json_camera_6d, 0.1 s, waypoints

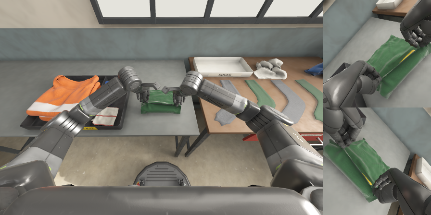R 88 -19 626, 4 73 68, -20 -66 72, 0, tips 17 44 122, 21 57 126, 4 52 124, -12 48 122, -28 50 109. L -94 -35 621, -4 73 68, -20 66 -72, 0, tips 16 -53 119, 22 -56 126, 4 -49 124, -13 -48 122, -28 -50 109. Base. Head 0 52. Camera 562, 0 -58 -82
{"right": {"position": [0.088, -0.019, 0.626], "rotation": [-0.978, 0.168, -0.123, -0.204, -0.661, 0.722], "gripper": 0.000, "thumb": [0.017, 0.044, 0.122], "index": [0.021, 0.057, 0.126], "middle": [0.004, 0.052, 0.124], "ring": [-0.012, 0.048, 0.122], "little": [-0.028, 0.050, 0.109]}, "left": {"position": [-0.094, -0.035, 0.621], "rotation": [0.978, 0.167, -0.121, -0.202, 0.663, -0.721], "gripper": 0.000, "thumb": [0.016, -0.053, 0.119], "index": [0.022, -0.056, 0.126], "middle": [0.004, -0.049, 0.124], "ring": [-0.013, -0.048, 0.122], "little": [-0.028, -0.050, 0.109]}, "base": [0.000, 0.000, 0.000], "head": [0.002, 0.908]}

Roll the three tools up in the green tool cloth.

{"right": {"position": [0.088, -0.019, 0.629], "rotation": [-0.978, 0.171, -0.119, -0.202, -0.647, 0.735], "gripper": 0.000, "thumb": [0.022, 0.081, 0.098], "index": [0.019, 0.031, 0.113], "middle": [0.005, 0.043, 0.119], "ring": [-0.012, 0.048, 0.122], "little": [-0.027, 0.052, 0.109]}, "left": {"position": [-0.094, -0.036, 0.626], "rotation": [0.978, 0.170, -0.117, -0.200, 0.645, -0.737], "gripper": 0.000, "thumb": [0.021, -0.080, 0.100], "index": [0.020, -0.031, 0.113], "middle": [0.005, -0.041, 0.119], "ring": [-0.013, -0.049, 0.122], "little": [-0.027, -0.050, 0.109]}, "base": [0.001, 0.000, 0.000], "head": [-0.003, 0.908]}
